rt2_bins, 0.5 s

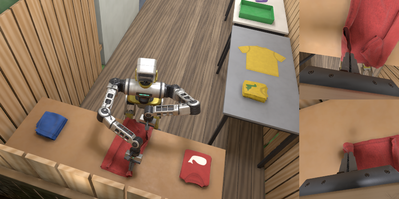R 603 -31 841, 48 -12 -87, -23 -97 1, 2. L 313 50 900, -1 1 -100, -26 -96 -1, 2. Base. Camera 1198 32 2322, -63 1 -78, -8 99 7

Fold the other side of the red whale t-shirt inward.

0 124 113 126 128 128 128 253 117 87 121 128 128 128 253 128 128 128
